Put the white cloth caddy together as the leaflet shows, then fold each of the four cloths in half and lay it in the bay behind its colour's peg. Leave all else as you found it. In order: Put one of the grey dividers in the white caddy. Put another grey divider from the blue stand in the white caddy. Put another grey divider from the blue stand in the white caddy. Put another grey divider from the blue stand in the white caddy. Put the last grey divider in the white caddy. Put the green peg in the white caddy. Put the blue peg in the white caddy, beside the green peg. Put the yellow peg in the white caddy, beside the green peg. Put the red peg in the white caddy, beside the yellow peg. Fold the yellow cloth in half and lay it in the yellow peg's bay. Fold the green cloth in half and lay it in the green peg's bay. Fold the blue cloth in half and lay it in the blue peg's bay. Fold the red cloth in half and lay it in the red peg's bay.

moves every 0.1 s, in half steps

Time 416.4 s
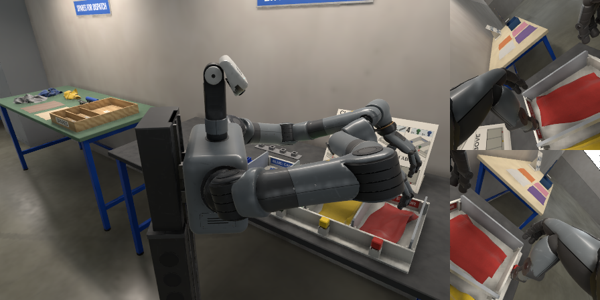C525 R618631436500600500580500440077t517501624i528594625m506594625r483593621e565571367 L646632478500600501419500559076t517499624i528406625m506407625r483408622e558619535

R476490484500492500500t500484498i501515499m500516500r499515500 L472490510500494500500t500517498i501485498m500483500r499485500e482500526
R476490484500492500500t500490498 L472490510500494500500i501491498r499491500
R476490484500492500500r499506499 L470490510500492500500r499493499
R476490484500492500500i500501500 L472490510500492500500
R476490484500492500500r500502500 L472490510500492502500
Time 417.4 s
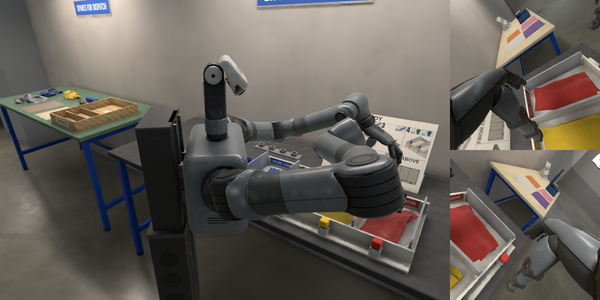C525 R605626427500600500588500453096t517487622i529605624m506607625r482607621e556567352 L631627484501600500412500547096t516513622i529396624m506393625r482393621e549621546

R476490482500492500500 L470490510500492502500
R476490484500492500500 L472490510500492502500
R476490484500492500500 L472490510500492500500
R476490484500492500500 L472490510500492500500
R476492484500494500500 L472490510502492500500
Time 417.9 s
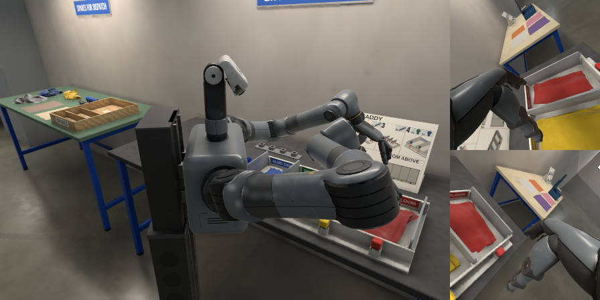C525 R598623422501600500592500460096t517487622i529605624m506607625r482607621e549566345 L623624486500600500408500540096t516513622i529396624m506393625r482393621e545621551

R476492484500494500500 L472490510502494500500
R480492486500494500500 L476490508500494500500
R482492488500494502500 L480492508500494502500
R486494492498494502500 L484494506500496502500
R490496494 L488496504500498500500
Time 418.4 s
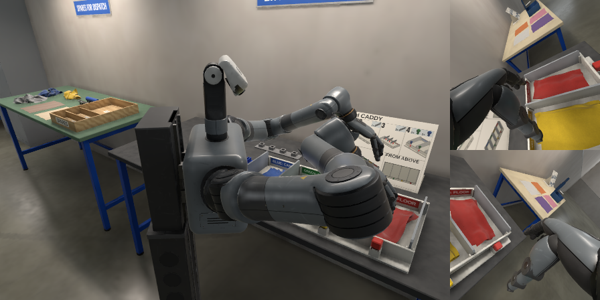C525 R593622419500600500594500465096t517487622i529605624m506607625r482607621e544566340 L617622488500600500406500535096t516513622i529396624m506393625r482393621e542620554

R494498496500498500500 L494498504500498500500
hold
hold
hold
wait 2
R500500502
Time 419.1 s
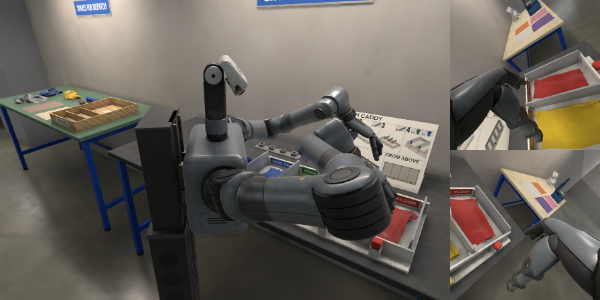C525 R593621419500600500594500466096t517487622i529605624m506607625r482607621e543566339 L616622489500600500406500534096t516513622i529396624m506393625r482393621e541620554

hold
hold
hold
hold
hold
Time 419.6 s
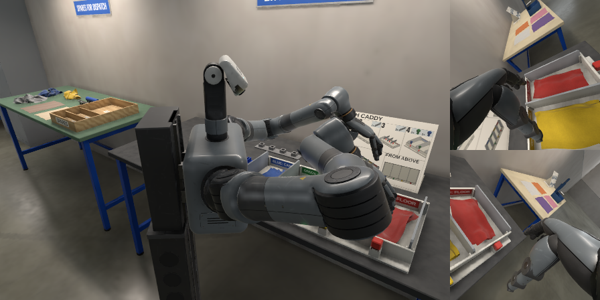C525 R593621419500600500594500466096t517487622i529605624m506607625r482607621e543566339 L616622488500600500406500534096t516513622i529396624m506393625r482393621e541620554

hold
hold
hold
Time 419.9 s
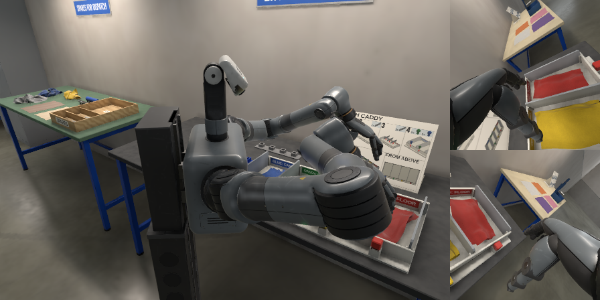C525 R593621419500600500594500466096t517487622i529605624m506607625r482607621e543566339 L616622488500600500406500534096t516513622i529396624m506393625r482393621e541620554

hold
hold
hold
hold
hold
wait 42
done
